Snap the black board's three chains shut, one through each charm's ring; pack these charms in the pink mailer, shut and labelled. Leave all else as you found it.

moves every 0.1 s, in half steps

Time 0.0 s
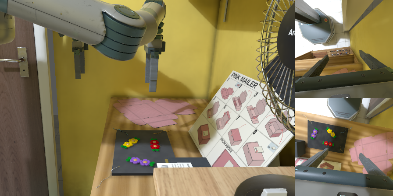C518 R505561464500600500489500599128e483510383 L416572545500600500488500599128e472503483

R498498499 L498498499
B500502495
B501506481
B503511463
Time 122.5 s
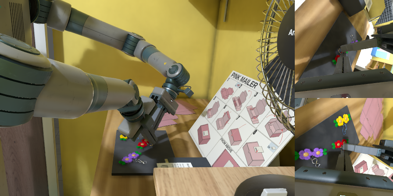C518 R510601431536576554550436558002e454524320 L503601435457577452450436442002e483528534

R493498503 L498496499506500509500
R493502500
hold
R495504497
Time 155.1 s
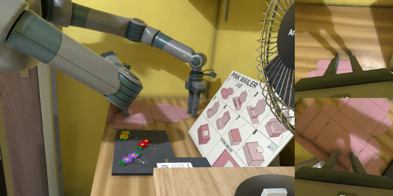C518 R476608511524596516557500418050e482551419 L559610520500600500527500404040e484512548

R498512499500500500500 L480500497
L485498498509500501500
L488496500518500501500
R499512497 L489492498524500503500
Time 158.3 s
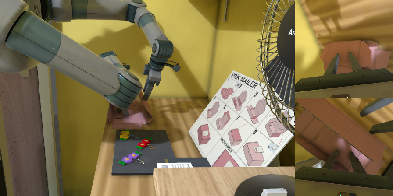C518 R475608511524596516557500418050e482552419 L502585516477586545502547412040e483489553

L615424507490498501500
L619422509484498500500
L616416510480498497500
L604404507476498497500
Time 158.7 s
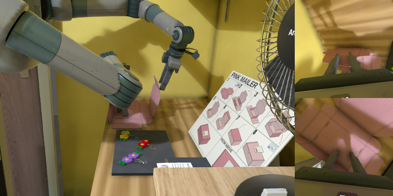C518 R475608511524596516557500418050e482552419 L521572518476589538504540408040e483483551

L588398505474500496500
L558422505482500496500
L528458503
hold
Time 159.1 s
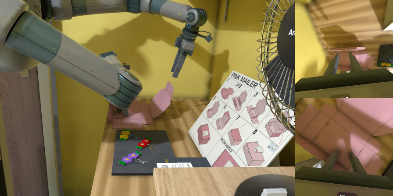C518 R475608511524596516557500418050e482552419 L533559518477594527505528404040e483478552

hold
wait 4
L501500498
hold
hold
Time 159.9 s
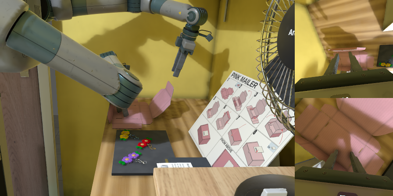C518 R475608511524596516557500418050e482552419 L534559519478594527505528404040e483478551

L499500497
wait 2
R504488498
R504466493 L499498490
R506444466503500499500 L491500450
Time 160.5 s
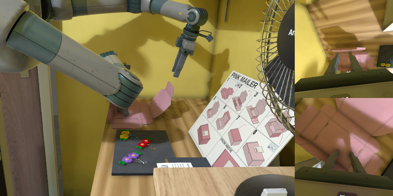C518 R476607511524596516557500418051e483551419 L534559518477594527505528404040e483478551

R507432439 L481500400
R509434416503500502500e551454428 L474500362
R508438409e553444424 L474498346498500499500
R508440409 L474496346
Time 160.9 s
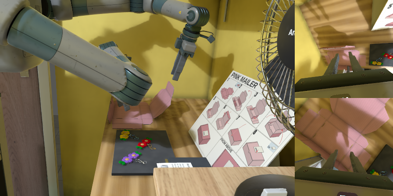C518 R478596500523595518557502418051e490545409 L531559499478594527505528404040e487478541

R506442413 L475498349500500500500
R504440413497500498500e541442433 L475496349
R501444417e541432441 L475496356
R500458439 L482496395
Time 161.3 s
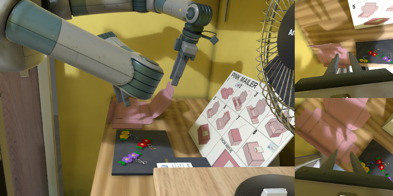C518 R479587485524595518557501418051e497536398 L527559474478594527505529404040e492479523

R499478467
R497492489497500501500 L494498482
hold
hold
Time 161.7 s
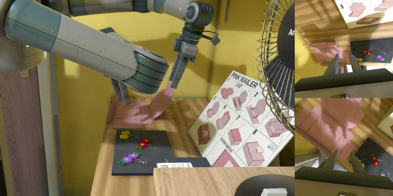C518 R479584481524595517557500418051e498533395 L526559467478594527505529404040e493479518

hold
hold
hold
B498498505
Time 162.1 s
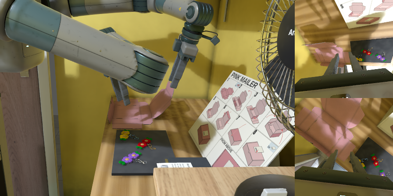C518 R479584481524596517557500418051e498533395 L526559467478594527505528404040e493479518

B495495513
B492491522
B489487531
B486483540
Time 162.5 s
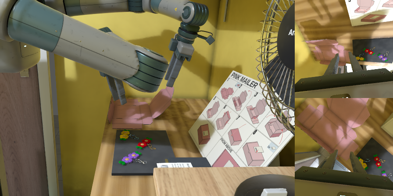C518 R474584484523596518562500422051e498533399 L521559473476594525511528405040e486479522

B484480548
B482476556
B479473562
B477471568
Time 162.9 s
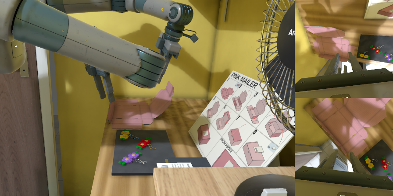C518 R459584488520596522574500433051e497533409 L508559485472594521526528408040e464479527

B476470573
B475467577
B474466579
B474465581
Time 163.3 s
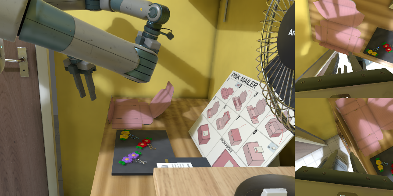C518 R437584491514596525587500451051e493533422 L485559499468594514546528416040e434479530

B474465581
B474465581
B474466580
B475468577
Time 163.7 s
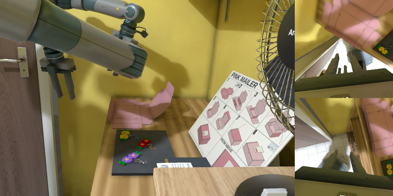C518 R417584488509596528596500471051e485533434 L463559506466594507563528428040e402479525

B476469573
B477471568
B479474562
B482477555
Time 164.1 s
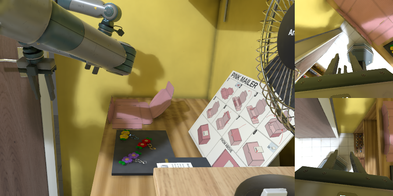C518 R396584480502596529600500494051e476533443 L436559509465594499578528445040e376479515

B484480549
B486483541
B489487532
B492491523
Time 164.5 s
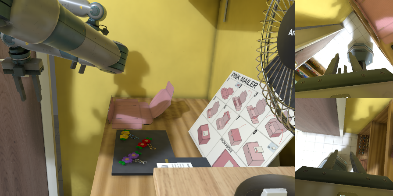C518 R387584475498596529600500506051e470533447 L423559508466594495584528454040e361479506

B495494513
hold
hold
hold
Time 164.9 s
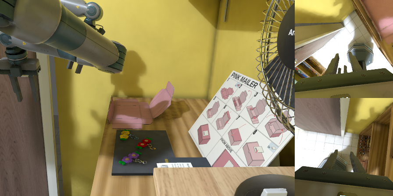C518 R384584473497596529600500510051e469533448 L419559507466594494586528457040e359479504

L498498499
hold
hold
hold
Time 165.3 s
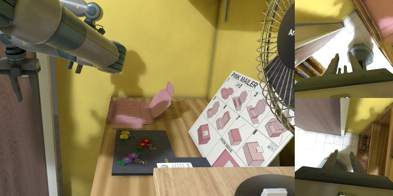C518 R384584473497596529600500510051e469533448 L419559507466594494586528457040e359479504

hold
R549486511502500504510 L518510501498510492510
R600472524503500507500 L535522505495518481500
R642462532505502510500 L550532507494526475500
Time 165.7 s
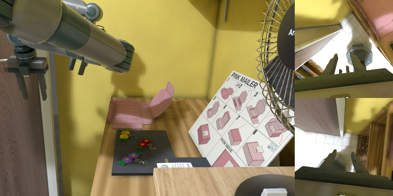C518 R393582476495595530600502509061e476531445 L422561508471596494584522451050e359480504

R654458535506502513500 L557536506496528472500
R654458535506502513500 L557538506496528472500
R654458535505500510500 L556536508497528470500
R651460536505500510500 L555536510497528470500
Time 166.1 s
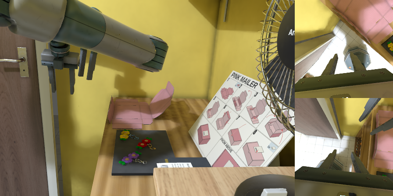C518 R420575482489594533599509509061e501526429 L433567510486599495578508437050e358486505

R652462539505502510500e609460391 L555538510499530471500
R654466540504502512500 L555538510502530471500
R654468542504502512500 L555540510502530471500
R656474543503502511500 L555540510503530469500
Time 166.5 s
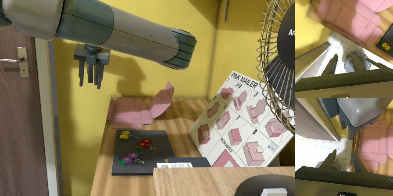C518 R446570489482592535598516509061e518520411 L442574511501600496566496425050e357492505

R653478544503502511500 L556542508504530470500
R653482544503502511500 L558544505507530469500
R654486542503502511500 L560546501509530470500
R655488541503500511500 L560548497510530471500
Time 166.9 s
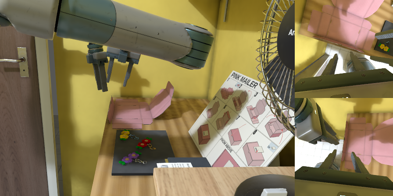C518 R472567496476590536597523508061e526517398 L452582512518598497550489414050e357499506

R657490539503500511500 L561548495513530471500
R657492539503500511500 L563550496515530472500
R657492539503502511500 L562550498516532470500
R655494538504502509500 L563552496518530471500
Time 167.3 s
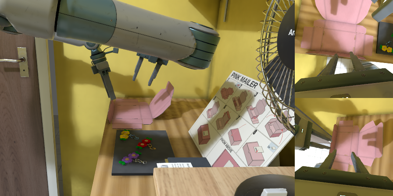C518 R499566503469588537595530508061e528516393 L464591512533594501531490406050e358508504

R653494537504502509500 L562552498518530471500
R636498534504500509500 L558546498517526475500
R618500529502500508500 L550542498516522477500
R601508526501502505500 L545538495515520479500
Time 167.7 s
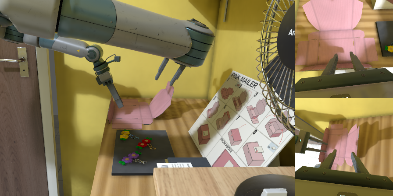C518 R523566509463585538593536509061e526515399 L474599512546589503516495401050e359517502

R589510523501502505500 L537534497514518481500
R559508515 L525522497510512487500
R528504508 L513510498
hold
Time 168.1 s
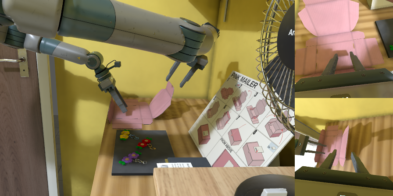C518 R533568511461584539592538509061e522513407 L478603512552585504509500400050e361522500

hold
hold
hold
hold
hold
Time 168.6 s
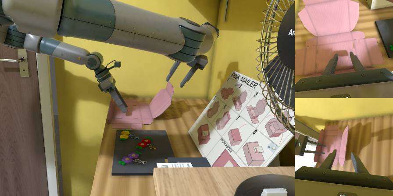C518 R533568511462584539592538508061e522513407 L478604512553585505509500400050e361522500

R491496499 L494496499
hold
R491496499
hold
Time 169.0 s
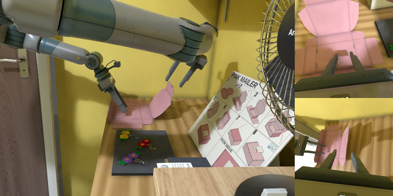C518 R532568512462584539592538508061e522513407 L478603512553585505509500400050e360522500

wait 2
R497500498 L497496498
R494504499 L498498496
R479524508 L497508498
R460544523 L497520498
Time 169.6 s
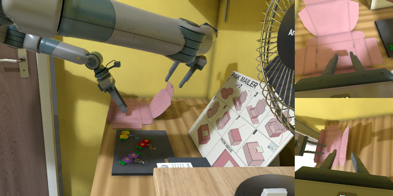C518 R532569512462584539592538508061e522514407 L478604511553585505509500400050e360522500

R445560532 L497530498
R439564538 L497532498
R440564536 L497522498
R441562535
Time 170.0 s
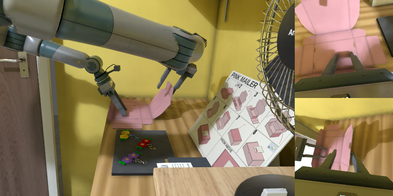C518 R522580518462584539592538508061e518520412 L478608512553585505509500400050e361525499

R459544524
hold
hold
hold
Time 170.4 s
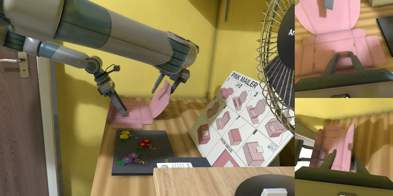C518 R518586521462584539592538508061e515523414 L478608512553585505509500400050e361525499

hold
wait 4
R498498499500500500460
R498498499500500500460
R498498499500500500460
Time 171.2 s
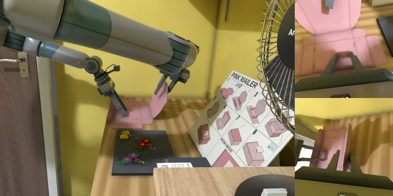C518 R518586521462584539592538508034e515523414 L478608512553585505509500400050e361525499

R498496499500500500479
hold
hold
R496498500
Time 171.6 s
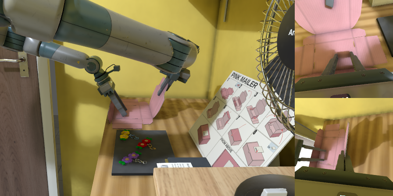C518 R518586521463584539592537508002e515523414 L478608512553585505509500400050e361525499

hold
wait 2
R492486498
R487466499501500503500
R476450497500500504500
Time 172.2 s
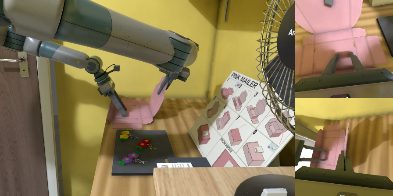C518 R517583521463584539593537508002e516522414 L478608512553585505509500400050e361525499

R465442495500500507500
R452448494499500509500
R439458493500500512500
R430474492
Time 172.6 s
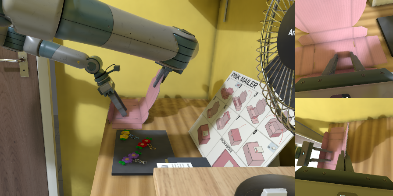C518 R511575521462584539592538508002e518519411 L478608512553585505509500400050e361525499

R425492492500498512500
R427514493500498512500
R436534494
R445548495500500507500
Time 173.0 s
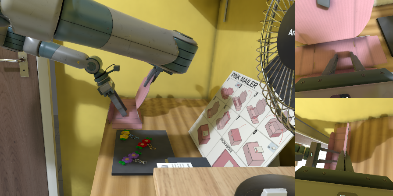C518 R500576520457582538590543508002e519522409 L478608512553585505509500400050e361525499

R452556494500500504500
R469540497
R491504499500500496500
R509484501501500494500
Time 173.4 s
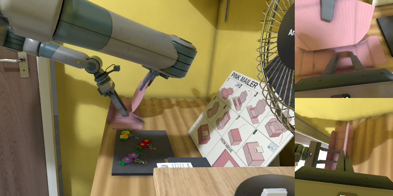C518 R496580519457581538590544508002e518525408 L478608512553585505509500400050e361525499

R528470503
R546470505500500500500
R558480505500500507500
R552494503499500509500
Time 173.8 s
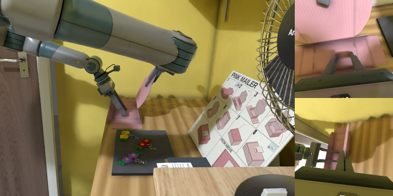C518 R504575520455581538589546509002e518522410 L478608512553585505509500400050e361525499

R534500502
R516502500500502500500
hold
R500504500
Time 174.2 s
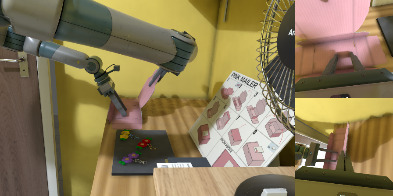C518 R507575520453580538588547508002e517521411 L478608512553585505509500400050e361525499

hold
L497506498
L497486498
L498466496
L498462496
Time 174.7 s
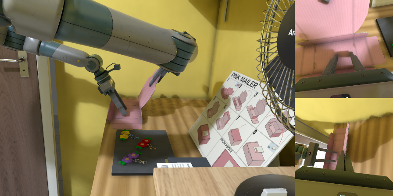C518 R507575520453580538587548508002e518521411 L478605511553585505509500400050e361524499

L497472498
hold
hold
hold
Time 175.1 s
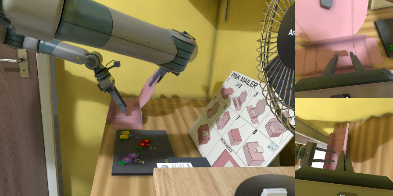C518 R507575520453580538588547508002e518521411 L478603511553585505509500400050e360522500

R510502499
R521500501
R531496503
R531494503
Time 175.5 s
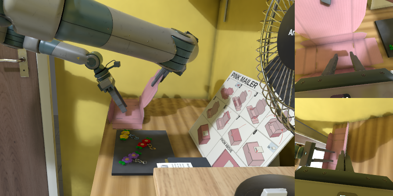C518 R510575521454580538588547508002e517520412 L478603511553585505509500400050e360522500

R522494502
R510494499500500500500
hold
hold
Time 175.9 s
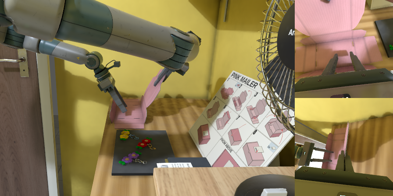C518 R513574521454580538588547508002e517519414 L478603511553585505509500400050e360522500

hold
R497498489501512498500 L488490488500498504460
R494498480501524498500 L477480479498496511460e509472505
R491498469500534500500 L471474471498496515460
R487496467500538500500 L469476467499494518500
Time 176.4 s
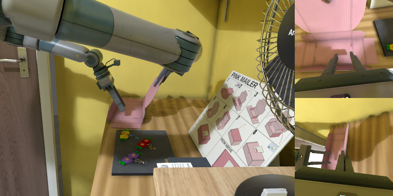C518 R513574519459580543589546498002e521521406 L475601509549587505511500401050e360518501

R485496467499538502500 L468480469499494518500
R481498470499538502500 L466482468497494520500
R481502474501536503500e522498448 L458476461497492524468
R481506477502532501500 L452472452495492527500
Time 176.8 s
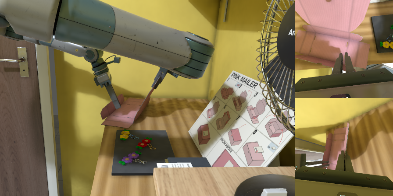C518 R510574514470580551586547478002e526522394 L470598504538592506515500401008e361513502

R485506482502522501500 L461476460495492523500
hold
L488496493499498506500
hold
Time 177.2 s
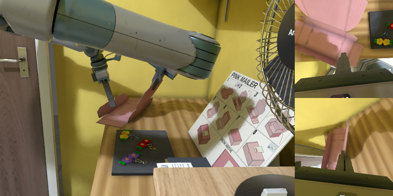C518 R509575512474580555583548470002e528521389 L465595499529596505518500402000e363508502

hold
hold
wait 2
R495500501 L505532496
R493498500 L509562496
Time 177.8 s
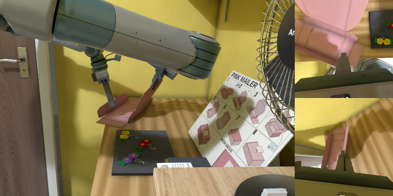C518 R509575512474580555583548470002e528521389 L465596499529596505518500402000e364509502

L508572495500502500500
L504556498
R496498500 L501540498
R493498500 L497532498
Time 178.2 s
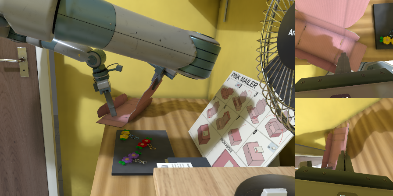C518 R509575512474580554583547470002e528521390 L467606498528596505517500401000e366516499

R484500504 L497522498
R474502508
R476504509
hold
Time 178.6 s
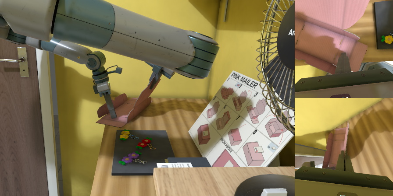C518 R506574513474580555583547470002e528521391 L467608498529596505517500401000e366517499

hold
hold
hold
L498486499
